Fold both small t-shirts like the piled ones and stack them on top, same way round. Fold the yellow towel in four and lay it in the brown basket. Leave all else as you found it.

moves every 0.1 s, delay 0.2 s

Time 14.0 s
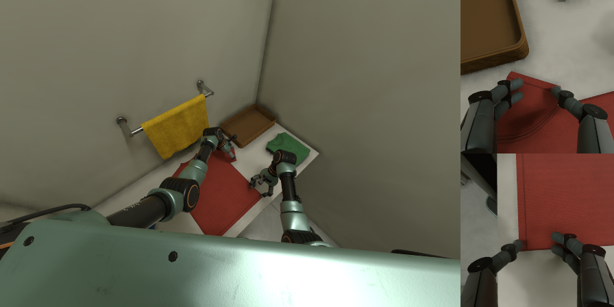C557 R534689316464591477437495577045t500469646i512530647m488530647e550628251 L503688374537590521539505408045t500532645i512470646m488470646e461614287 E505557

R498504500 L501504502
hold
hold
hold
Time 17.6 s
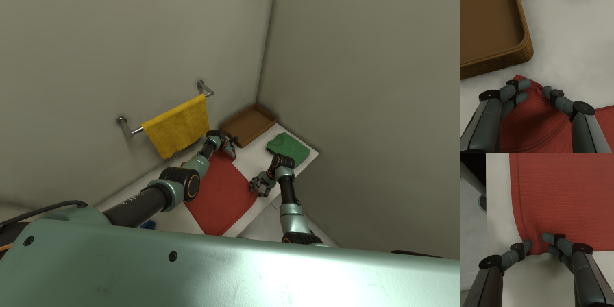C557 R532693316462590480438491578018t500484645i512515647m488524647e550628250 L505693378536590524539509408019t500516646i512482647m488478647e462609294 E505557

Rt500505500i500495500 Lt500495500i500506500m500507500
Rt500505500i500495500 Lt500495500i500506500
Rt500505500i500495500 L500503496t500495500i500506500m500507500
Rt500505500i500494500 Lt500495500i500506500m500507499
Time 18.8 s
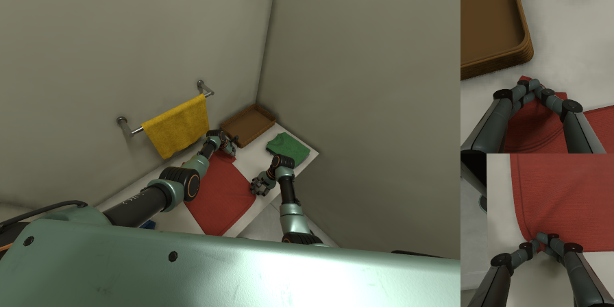C557 R533693316462590480438492578000t500496646i512507648m488515644e550628249 L505693378536590524539509408000t500504646i512496648m488490647e462609294 E505557

R500501499m500487495 Lm500506500
Lm500506499
Lm500507499
R500502499 Lt500492496i500508497m500506497
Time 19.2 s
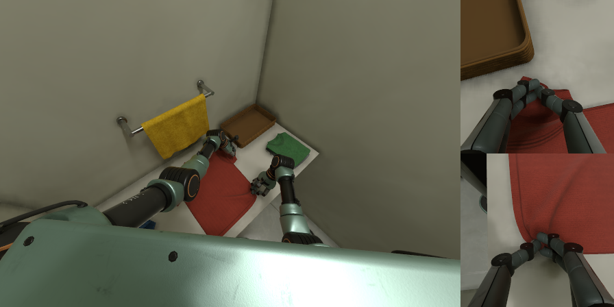C557 R533694316463590479438492578000t500498645i512507648m488511643e550628250 L505693378536590524539509408000t500504646i512496648m488493648e462609294 E505557

L500503495t500481489i500516492m500514493
Lt500472481i500524486m500522487
L500503496t500471480i500525485m500523487
hold
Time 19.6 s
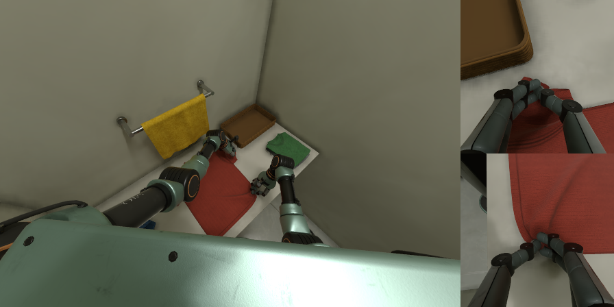C557 R532694316463590479438492578000t500498645i512507649m488511643e550628250 L505693378536590523539508408000t500502645i512497647m488496646e462609294 E505557

Lm500521488
Lt500477483
L500502498m500519489
L500503498
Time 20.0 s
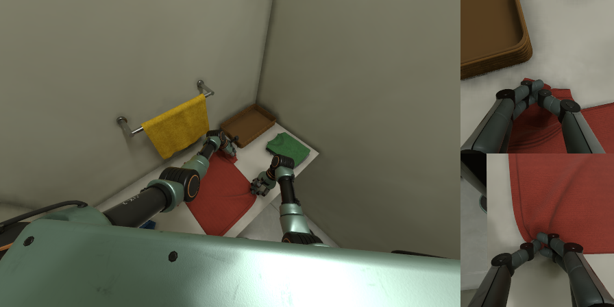C557 R532694316463590479438492578000t500498645i512507649m488511643e550628250 L505693378536590523539508408000t500497643i512502645m488499645e462609294 E505557

hold
L500502497
hold
hold
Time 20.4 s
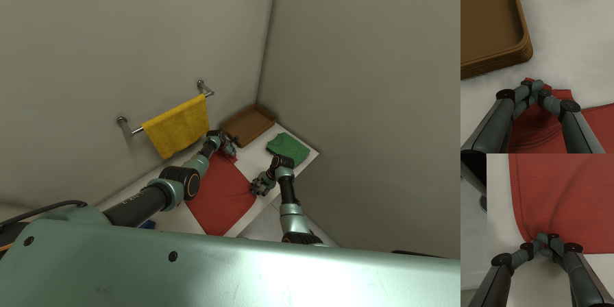C557 R533694316463590479438492578000t500498645i512507649m488511643e550628250 L505693378536590523539508408000t500497643i512502645m488499644e462608294 E505557

hold
L500503497
hold
hold
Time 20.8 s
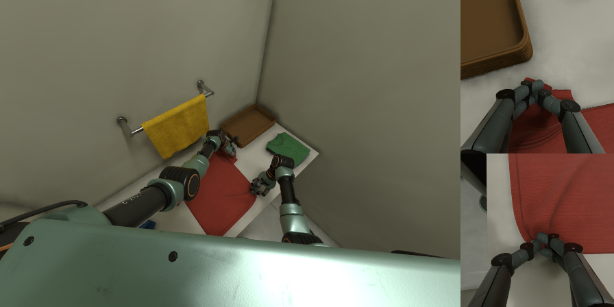C557 R532694316463590479438492578000t500498645i512507649m488511643e550628250 L505693378536590523539508408000t500497643i512502645m488499644e462609294 E505557

hold
Li500519488
hold
hold
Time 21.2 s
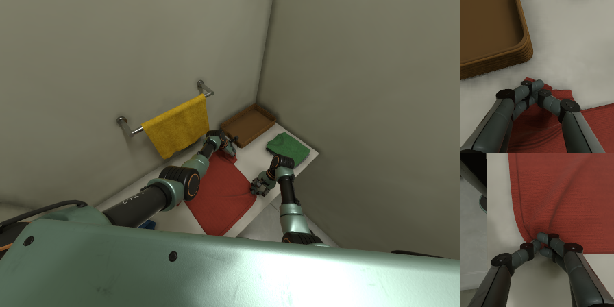C557 R533694316463590479438492578000t500498645i512507649m488511643e550628250 L505693378536590523539508408000t500497643i512502645m488500644e462608295 E505557

R500501499
hold
hold
hold
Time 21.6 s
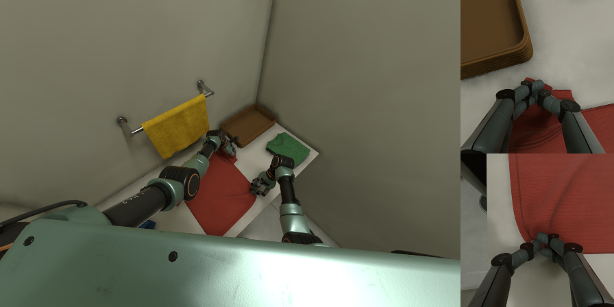C557 R533694316463590479438492578000t500498645i512507649m488511643e550628250 L505693378536590523539508408000t500497643i512502645m488500644e462608295 E505557

hold
hold
R499499498 L500499496
R499497498 L499496495
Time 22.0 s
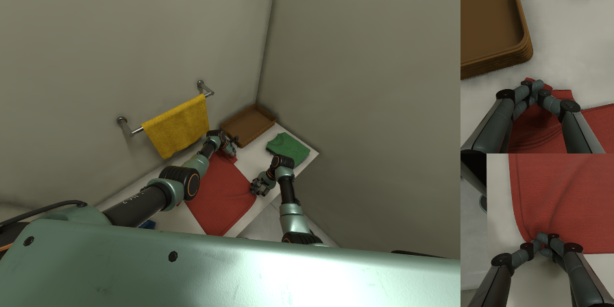C557 R532694316463590479438492578000t500498645i512507649m488511643e550628250 L505693378536590523539508408000t500497643i512502645m488500644e462608295 E505557

R498493497 L497492495
R498490497t500523486i500474487m500491497 L496488495t500479486i500517490m500516492
R498490498t500517490i500479490m500496499 L497488495t500483490i500514492m500513494
R499493498t500513493i500482492m500499500 L498490497t500481487i500516490m500515492
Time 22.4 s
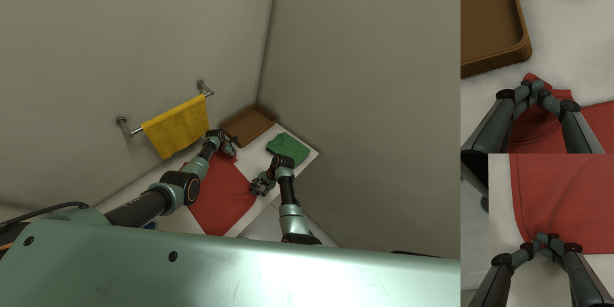C557 R532692315463590479438492578000t500498645i512507649m488511643e549628248 L504691376536590523539508408000t500497643i512502645m488500644e462611291 E505557

L499495498t500478485i500518489m500517490
Lt500508503i500494502m500496502
R500499500t500514493
Lt500507502
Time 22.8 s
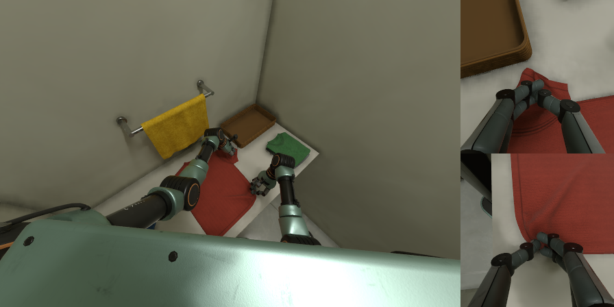C557 R532690315463590479438492578000t500497645i512508649m488511644e548628248 L503688376536590523539508408000t500497643i512502645m488499645e462613288 E505557

hold
Lt500506502i500496501
Lt500506502m500497501
Lt500506501
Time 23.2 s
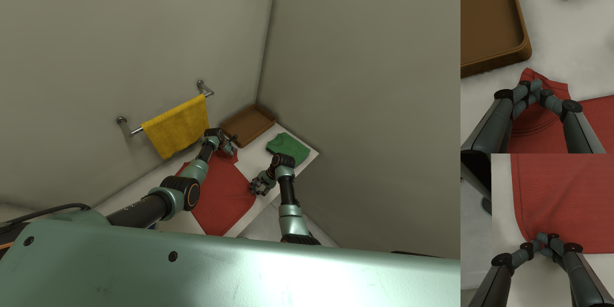C557 R532690315463590479438492578000t500497645i512508649m488512644e548628248 L503689376536590523539508408000t500500643i512499646m488497646e462613288 E505557

Li500495501
hold
Lt500504501i500496501m500498500
hold
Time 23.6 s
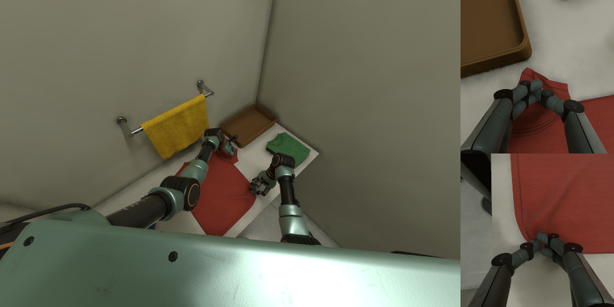C557 R532690315463590479438492578000t500497645i512508649m488512644e548628248 L503689375536590523539508408000t500501642i512500645m488498646e462613288 E505557

R500499498500500501500 L499497498i500495502
R499497498500500502500 L496494496501500498500t500505501m500497501
R499495497499500504500 L493491493501499497500
R498494496499500506500 L490487490501498496500i500494502
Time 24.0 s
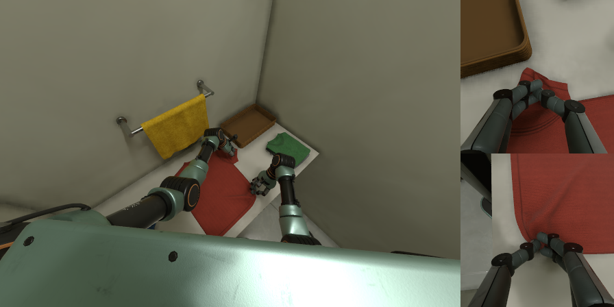C557 R532690315462590479438492578000t500497645i512508649m488512644e548628248 L503688375537590523539508408000t500501642i512500645m488498645e462613288 E505557

R498494496499499506500 L490486490501499496500t500505501m500496502
R499495496499499505500 L491488491501499496500t500505501
R499496498499500503500 L494493495t500506501i500493502
L498497497i500493503m500495502
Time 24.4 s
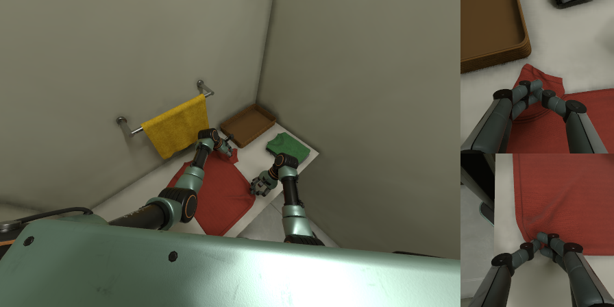C557 R531687314455587478438488577000t500497645i512508649m488512644e551629248 L499683372541588525541507409000t500502641i512500644m488498645e460618281 E505557

R500499499500500501500 L500498499500500499500i500492503
Lt500506502
hold
R499499499 Lm500501500
